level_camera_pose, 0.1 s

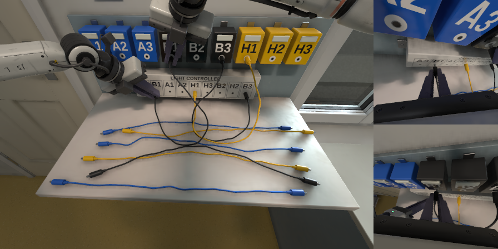R -46 215 471, -25 83 50, 95 31 -5, 12. L -116 345 473, 43 77 48, 88 -47 -4, 12. Base. Camera 406, 0 73 69, 100 0 0
R489554368475583550595531495012 L471586368543577548588453496012 B500500500

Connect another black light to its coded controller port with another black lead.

R488554370475583550595531495000 L471586371543576548588453496000
